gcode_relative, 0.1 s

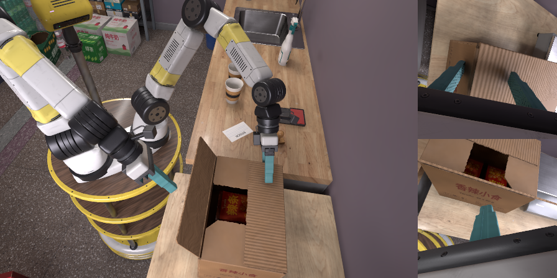R 489 14 307, 46 39 -80, 88 -34 35, 0. L 580 317 226, 45 -19 -87, 63 -63 46, 83. Camera 803 -123 920, -49 40 -77, 59 80 4

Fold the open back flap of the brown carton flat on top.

T1 G91 G1 X11.1 Y10.7 Z-1.3 A0.1 B0.1 C-0.5 S0.3
T2 G91 G1 X0.0 Y-0.1 Z0.0 A0.0 B0.0 C0.0 S80.7
